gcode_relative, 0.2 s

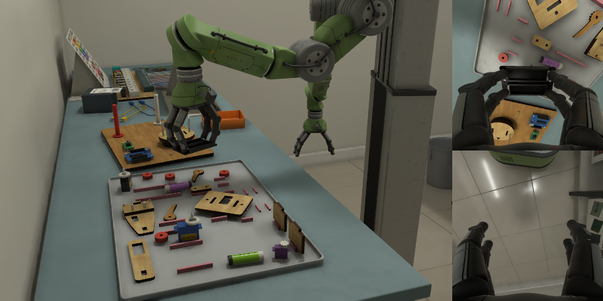R 70 -458 601, 0 0 -100, 99 13 0, 126, tips 18 -74 147, 18 74 147, -18 74 147, -18 -74 147. L 451 311 932, -1 1 -100, 74 67 0, 66, tips 19 41 147, 18 -41 146, -18 -41 146, -18 41 146. Base. Camera 284 1371 1314, 8 -93 -36, -100 -7 -3

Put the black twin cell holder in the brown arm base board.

T2 G91 G1 X15.7 Y-50.8 Z0.4 A0.1 B0.0 C-4.6 S51.3
